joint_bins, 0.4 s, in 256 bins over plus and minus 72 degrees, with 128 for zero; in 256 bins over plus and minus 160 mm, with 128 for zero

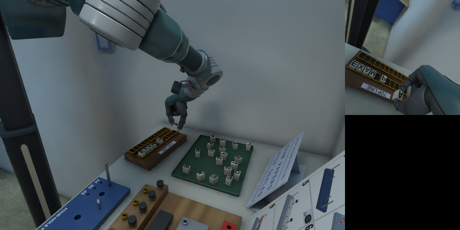R joints 21 77 -52 100 -68 61 81, 343 -304 102, 2 0 -100, -20 98 0, 6, tips 15 31 124, 16 61 125, 7 44 64, -10 41 57, -21 41 52. Torso joints 832. Base. Camera -39 -849 439, 51 76 -41, 82 -57 -2

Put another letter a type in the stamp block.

125 123 124 133 120 126 125 0 128 128 128 128 128 128 128 128 128 128 129 127 128 128 128 128 128 128 128
